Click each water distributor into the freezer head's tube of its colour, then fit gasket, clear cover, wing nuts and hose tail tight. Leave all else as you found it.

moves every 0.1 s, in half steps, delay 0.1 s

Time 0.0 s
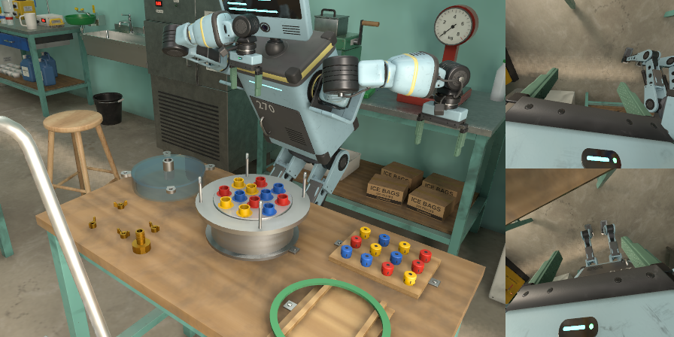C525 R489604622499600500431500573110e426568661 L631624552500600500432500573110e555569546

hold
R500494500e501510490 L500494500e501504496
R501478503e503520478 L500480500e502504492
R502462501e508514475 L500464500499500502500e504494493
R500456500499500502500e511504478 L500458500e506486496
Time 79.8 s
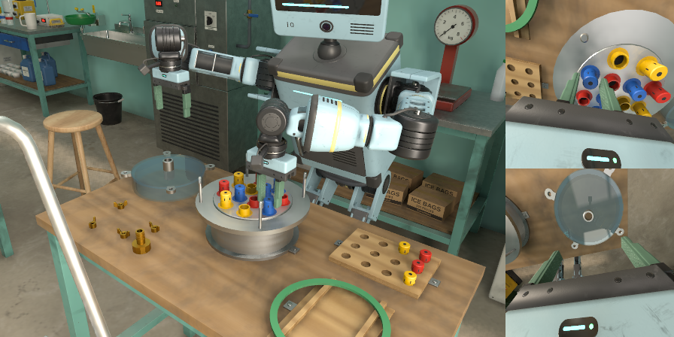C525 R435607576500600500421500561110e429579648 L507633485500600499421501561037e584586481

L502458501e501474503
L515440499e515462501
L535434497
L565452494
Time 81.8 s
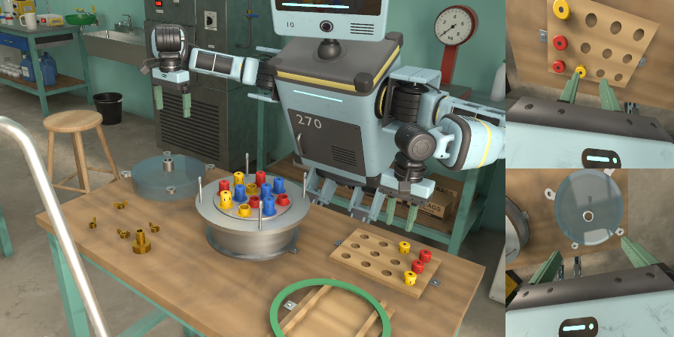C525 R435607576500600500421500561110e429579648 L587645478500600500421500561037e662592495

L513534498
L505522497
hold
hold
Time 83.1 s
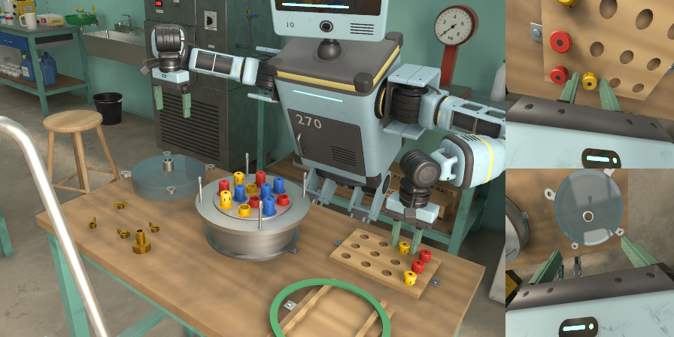C525 R435607576500600500421500561110e429579648 L591660477500600500421500561037e665595497

L500500500500502500478
hold
hold
hold
hold
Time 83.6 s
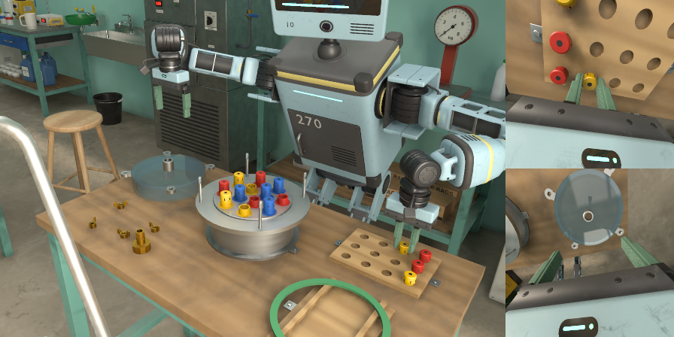C525 R435607576500600500421500561110e429579648 L591660477500600500421500561025e665595497

hold
L500480500
L497456501
L486432506
L469420511
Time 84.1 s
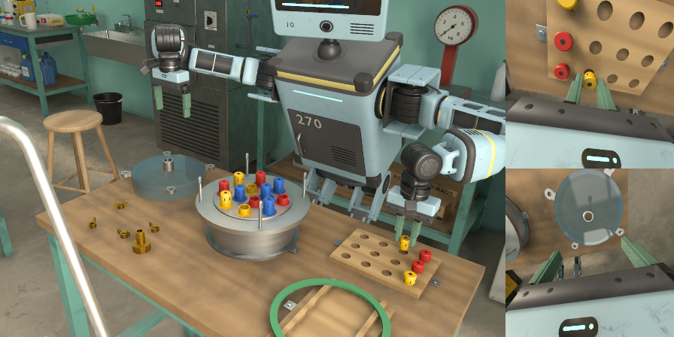C525 R435607576500600500421500561110e429579648 L590653478500600500421500561025e665594497

L446424518502500501500e457480465
L424436526
L415440529
L416442532
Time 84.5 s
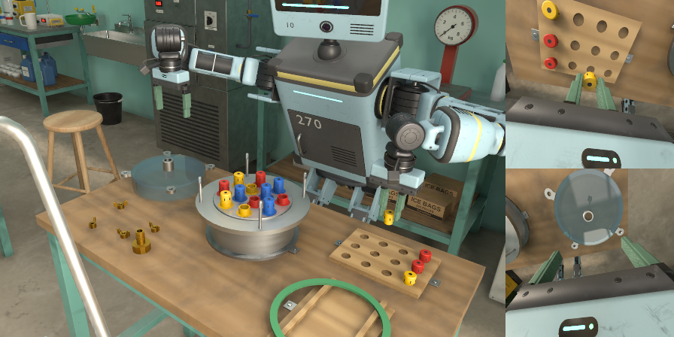C525 R435607576500600500421500561110e429579648 L577638482500600500421500561025e656590491

L417442530
L417442530
L414444531
L412446530e402466479
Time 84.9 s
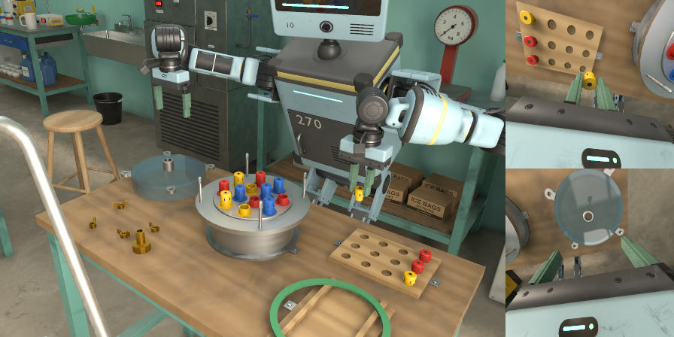C525 R435607576500600500421500561110e429579648 L559625488500600500421500561025e638585482

L410454532e404464486
L407464533e399468493
L405476534e398476498
L402486536e398482505
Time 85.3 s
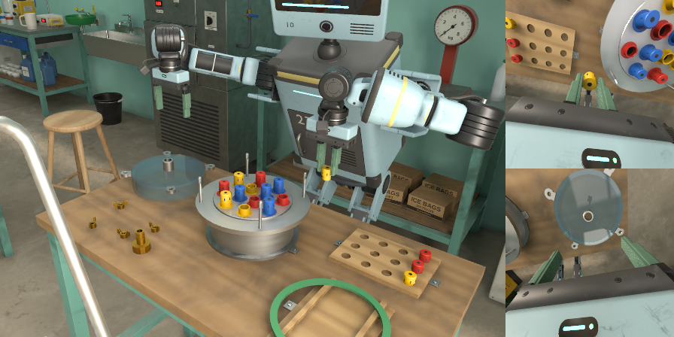C525 R435607576499600500421500561110e429579648 L539616495500600500421500561025e616578478

L400494535e398486511
L400498535e400488518
L400500535e402490525
L400502535
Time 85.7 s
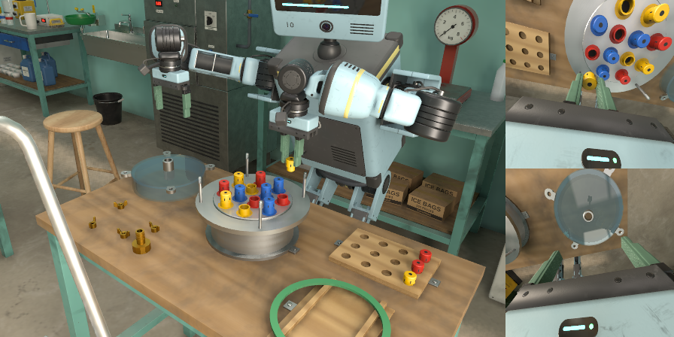C525 R435607576499600500421500561110e429579648 L518614503500600500421500561025e593575480

L407506533
L419516528
L443534519
L465550510
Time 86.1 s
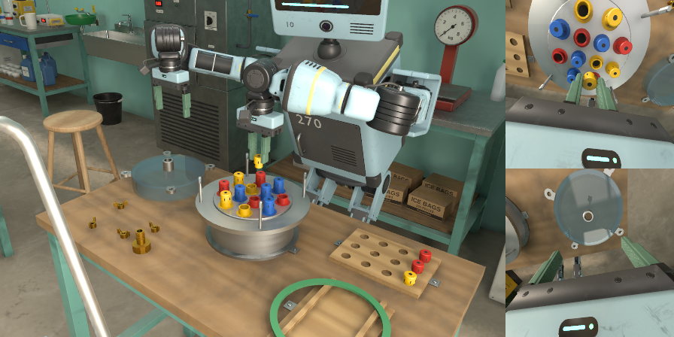C525 R435607576500600500421500561110e429579648 L499617510500600500421500561025e574574487

L484550503
L496542501
L502524501
hold
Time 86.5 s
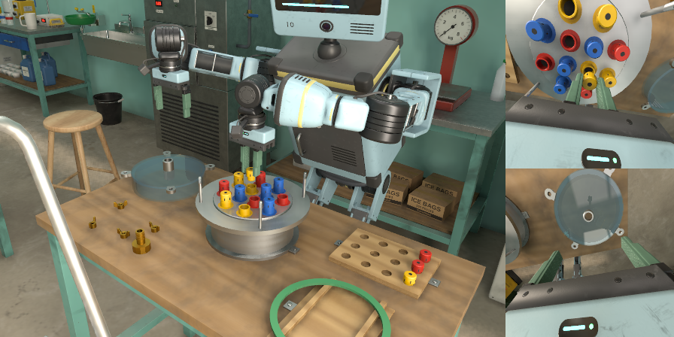C525 R435607576500600500421500561110e429579648 L496627511500600500421500561025e570580488

L500500500
hold
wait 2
L501508498501500498500
L499518496
